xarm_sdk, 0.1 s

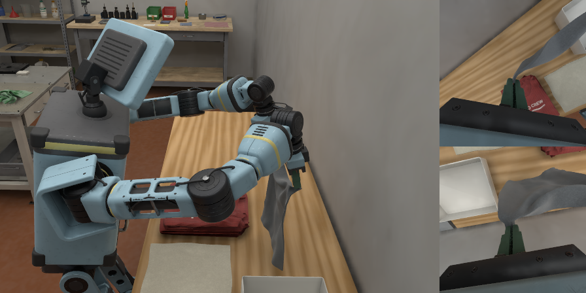R 606 -216 397, 25 -4 -97, 15 99 0, 3. L 610 27 403, 26 -4 -96, -82 -53 -20, 2. Base. Camera 184 -1069 1041, 18 85 -49, 98 -20 2
right.set_servo_cartesian([605.9, -216.2, 397.4, 179.9, 14.7, 171.3])
right.set_gripper_position(22)
left.set_servo_cartesian([609.8, 27.1, 402.9, -168.2, -10.1, -59.4])
left.set_gripper_position(19)
base.move(0.0, 0.0, 0.0)

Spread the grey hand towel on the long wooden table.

right.set_servo_cartesian([601.0, -214.5, 404.4, 179.9, 14.7, 171.3])
right.set_gripper_position(39)
left.set_servo_cartesian([605.1, 28.7, 409.9, -168.5, -9.7, -59.4])
left.set_gripper_position(0)
base.move(0.0, 0.1, 0.0)
